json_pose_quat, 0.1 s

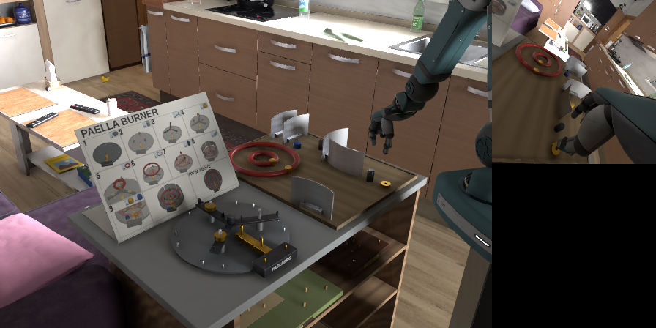R 114 -388 160, 1 1 -100, 9 -100 0, 27, tips 15 17 124, 15 76 126, 6 43 74. Base. Camera 778 742 751, -21 -86 -46, -97 23 1
{"arm": {"position": [0.114, -0.388, 0.160], "rotation": [0.003, -0.999, -0.046, -0.003], "gripper": 0.027, "thumb": [0.015, 0.017, 0.124], "index": [0.015, 0.076, 0.126], "middle": [0.006, 0.043, 0.074]}, "base": [0.000, 0.000, 0.000]}

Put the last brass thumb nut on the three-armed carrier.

{"arm": {"position": [0.074, -0.400, 0.145], "rotation": [0.003, -1.000, 0.002, 0.003]}}
